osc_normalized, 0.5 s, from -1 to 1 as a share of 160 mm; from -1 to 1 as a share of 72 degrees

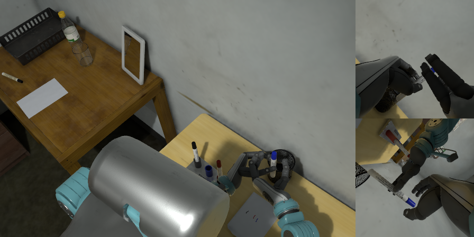R 487 -28 962, 96 28 6, -28 96 1, 50, tips 15 14 124, 21 79 126, 4 79 126. L 503 -19 909, 52 -85 6, -85 -53 -7, 11, tips 15 -33 124, 21 -59 125, 4 -59 125. Base. Camera 1 -228 1836, 42 47 -78, 60 -79 -16

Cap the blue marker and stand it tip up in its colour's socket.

[-0.174, -0.241, 0.051, 0.000, -0.004, 0.068, -0.04, 0.000, 0.000, 0.000, 0.000, 0.000, 0.000, 0.000, 0.000, 0.000, -0.035, 0.132, 0.079, 0.000, 0.009, -0.049, 1.00, 0.000, 0.000, 0.000, 0.000, 0.000, 0.000, 0.000, 0.000, 0.000, 0.000, 0.000, 0.000]
